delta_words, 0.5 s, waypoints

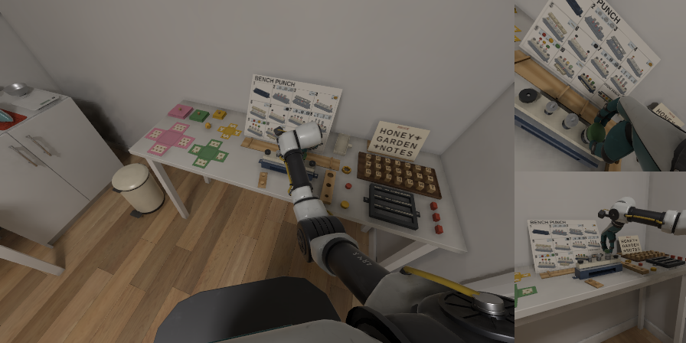R 188 600 592, 4 100 3, 34 -4 94, 30, tips 14 22 124, 24 67 126, 7 68 125, -10 43 56, -22 42 51. Base. Camera 1517, 0 77 64, 100 0 0

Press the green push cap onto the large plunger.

R down 4 away 1 close 14t503521495i498488497m500491497r500500500l500500500
